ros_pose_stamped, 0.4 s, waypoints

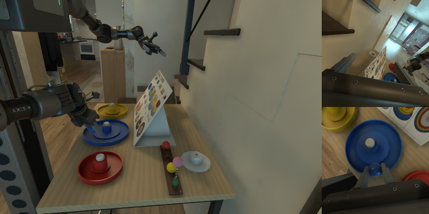R 252 -75 70, 23 40 -89, 86 -51 -1, 34. L 553 332 362, 33 -92 -23, -89 -38 24, 110. Camera 439 -721 459, 14 91 -40, 99 -13 6
right_pose: {position: {x: 0.2517, y: -0.0746, z: 0.0700}, orientation: {x: -0.844, y: -0.482, z: -0.201, w: 0.119}}
right_gripper: {position: 0.0338}
left_pose: {position: {x: 0.5533, y: 0.3317, z: 0.3616}, orientation: {x: 0.691, y: -0.369, z: 0.461, w: 0.418}}
left_gripper: {position: 0.1100}

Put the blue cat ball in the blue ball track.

right_pose: {position: {x: 0.2513, y: -0.0745, z: 0.0673}, orientation: {x: -0.844, y: -0.483, z: -0.202, w: 0.119}}
right_gripper: {position: 0.0003}
left_pose: {position: {x: 0.5535, y: 0.3314, z: 0.3617}, orientation: {x: 0.691, y: -0.369, z: 0.461, w: 0.418}}
